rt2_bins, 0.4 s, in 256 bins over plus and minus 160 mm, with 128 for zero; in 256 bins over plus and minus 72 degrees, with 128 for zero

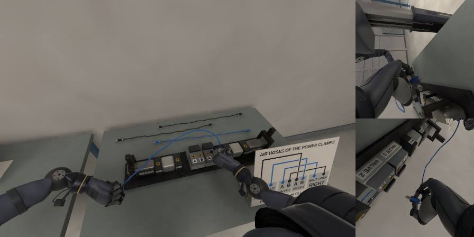R 413 -317 183, 92 -37 -14, 37 93 -4, 3, tips 15 34 106, 18 58 108, 6 45 63, -10 43 56, -22 41 51. L 354 150 154, 31 -65 -70, 89 46 -3, 2, tips 17 -34 106, 19 -57 108, 6 -45 63, -10 -43 57, -22 -41 51. Base. Camera 128 -22 746, 68 -19 -71, -27 -96 0

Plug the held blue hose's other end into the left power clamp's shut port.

0 132 127 126 129 129 126 255 128 128 128 128 128 128 128 128 128 128 128 128 128 128 128 152 93 147 99 111 148 254 128 128 128 128 128 128 128 128 128 128 128 128 128 128 128 128 128 128
